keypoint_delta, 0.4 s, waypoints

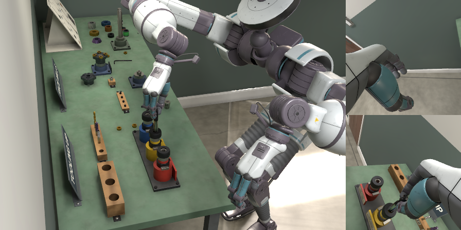R -28 819 1198, -3 100 -5, -54 -6 -84, 3, tips 23 40 153, 24 71 155, 9 56 78. L 236 816 820, 1 100 0, 65 0 76, 62, tips 21 -17 154, 34 -99 155, 9 -99 155. Camera 1851, 2 57 82, 100 -4 0

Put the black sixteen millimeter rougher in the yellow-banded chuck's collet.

R499506500498499495503499503t502511497i502489497m500500500 L500500500503500504497500497t500501500i500500500m500500500
